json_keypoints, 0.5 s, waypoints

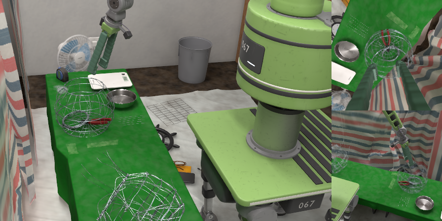R 587 -551 311, 24 -24 -94, 73 69 1, 56. Camera 853 1121 1111, -28 -81 -51, -95 29 6
{"arm": {"points": [557.9, -521.7, 424.2, 559.0, -577.0, 311.1, 614.1, -524.6, 311.6]}}

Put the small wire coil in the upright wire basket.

{"done": true}
